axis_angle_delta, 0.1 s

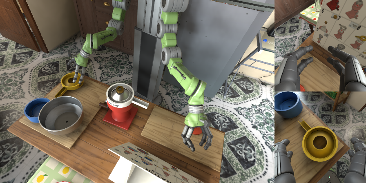R 503 -205 92, 53 -30 -79, -50 -87 0, 126, tips 19 -87 138, 18 87 139, -18 87 138, -18 -87 138. L 517 615 150, 51 49 -71, 69 -72 0, 40, tips 18 28 147, 18 -28 147, -18 -28 146, -18 28 146. Base. Camera 902 520 807, -56 -33 -76, -57 82 5

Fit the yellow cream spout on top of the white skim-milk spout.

right position: 0.4 -0.1 -0.9; rotation: -0.24 0.42 0.88 0.1; thumb: 0.0 -0.1 0.0; index: 0.0 0.0 0.0; middle: 0.0 0.0 0.0; ring: 0.0 0.0 0.0
left position: 0.0 0.0 0.0; gripper: 4.0; thumb: 0.0 0.0 0.0; index: 0.0 0.0 0.0; middle: 0.0 -0.1 0.0; ring: 0.0 0.0 0.0
base: 0.0 0.0 0.0
